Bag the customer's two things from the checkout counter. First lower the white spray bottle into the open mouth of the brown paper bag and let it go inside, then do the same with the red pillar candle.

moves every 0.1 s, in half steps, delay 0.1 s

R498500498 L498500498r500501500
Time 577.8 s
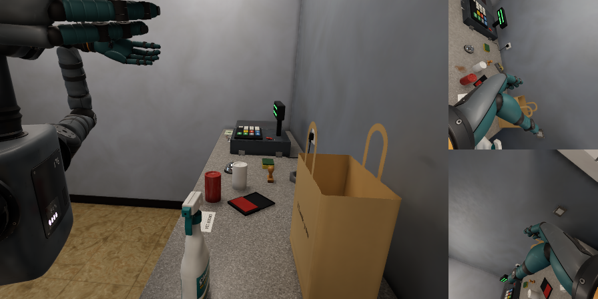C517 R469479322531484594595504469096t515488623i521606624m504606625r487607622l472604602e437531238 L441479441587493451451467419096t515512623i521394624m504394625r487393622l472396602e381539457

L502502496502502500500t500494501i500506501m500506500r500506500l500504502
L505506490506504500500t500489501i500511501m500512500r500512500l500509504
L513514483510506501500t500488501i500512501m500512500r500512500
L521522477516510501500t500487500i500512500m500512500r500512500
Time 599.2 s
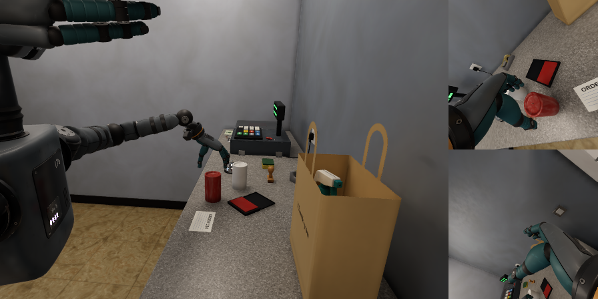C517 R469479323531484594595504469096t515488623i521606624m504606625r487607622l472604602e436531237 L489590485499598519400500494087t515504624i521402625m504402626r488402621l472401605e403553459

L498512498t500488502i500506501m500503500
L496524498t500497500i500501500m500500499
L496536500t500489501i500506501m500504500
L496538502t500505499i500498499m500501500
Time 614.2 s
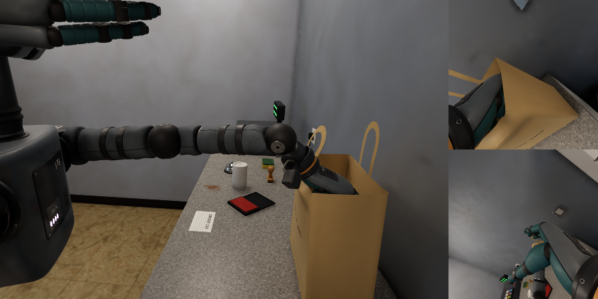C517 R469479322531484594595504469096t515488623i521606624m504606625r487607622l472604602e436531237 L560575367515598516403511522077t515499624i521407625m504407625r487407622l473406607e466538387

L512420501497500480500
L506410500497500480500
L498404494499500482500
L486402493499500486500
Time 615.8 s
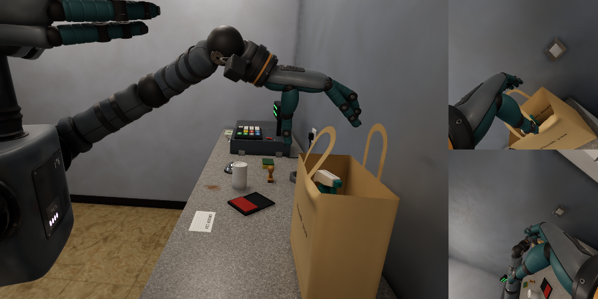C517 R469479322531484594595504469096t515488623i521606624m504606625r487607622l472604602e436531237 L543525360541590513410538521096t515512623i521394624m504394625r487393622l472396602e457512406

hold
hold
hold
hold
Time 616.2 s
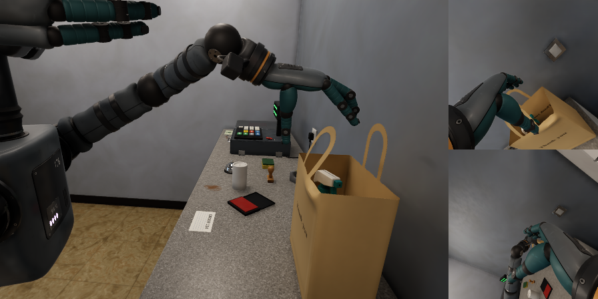C517 R469479322531484594595504469096t515488623i521606624m504606625r487607622l472604602e436531237 L543524360541590513410538521096t515512623i521394624m504394625r487393622l472396602e457511406

hold
hold
hold
hold
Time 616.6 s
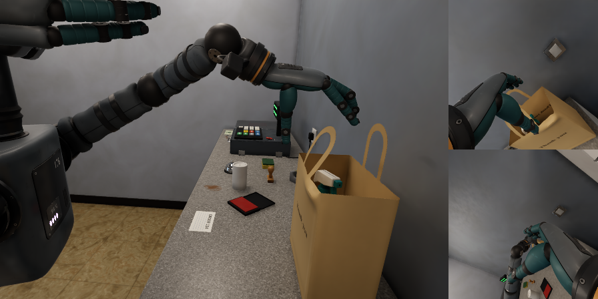C517 R469479322531484594595504469096t515488623i521606624m504606625r487607622l472604602e436531237 L543524360541590513410538521096t515512623i521394624m504394625r487393622l472396602e457511406

hold
hold
hold
hold
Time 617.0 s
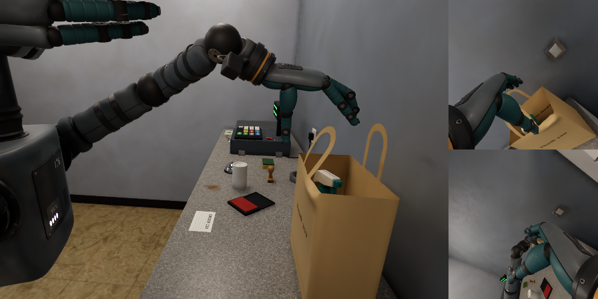C517 R469479322531484594595504469096t515488623i521606624m504606625r487607622l472604602e436531237 L543524360541590513410538521096t515512623i521394624m504394625r487393622l472396602e457511406

done
